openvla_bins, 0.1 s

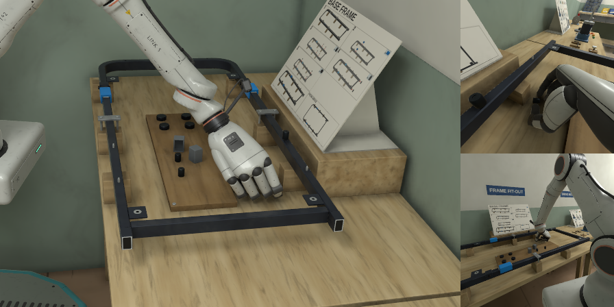R 94 87 1522, 40 71 58, 40 43 -81, 12, tips 25 43 154, 25 91 156, 9 61 105, -14 57 94, -30 55 85. Base. Camera 764, 6 -89 -45

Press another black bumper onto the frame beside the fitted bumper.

128 129 129 128 128 128 23 128 128 128 128 128 128 128 128 128 128 128 128 128 128 128 128 128 128
